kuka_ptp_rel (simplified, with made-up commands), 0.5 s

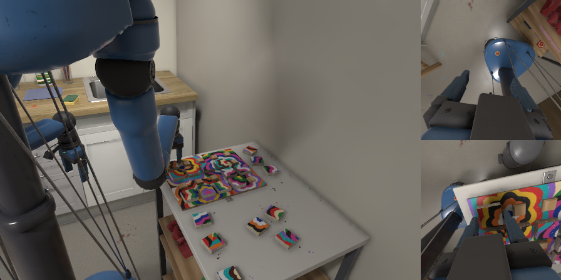R joints -30 12 95 0 -107 -30, 447 0 896, 1 0 -100, 87 -50 0, 58. L joints 7 -49 143 0 -94 -7, 147 224 906, 0 0 -100, 0 -100 0, 94. Torso joints 746. Base. Camera -293 -671 1571, 73 47 -49, 56 -83 5

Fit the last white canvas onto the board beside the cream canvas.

R: PTP_REL {A1 7.05, A2 -11.27, A3 15.34, A4 -0.88, A5 -5.27, A6 -5.26}
R: GRIP(63.0)
L: PTP_REL {A1 0.17, A2 -0.01, A3 -0.01, A4 0.01, A5 0.02, A6 -0.17}
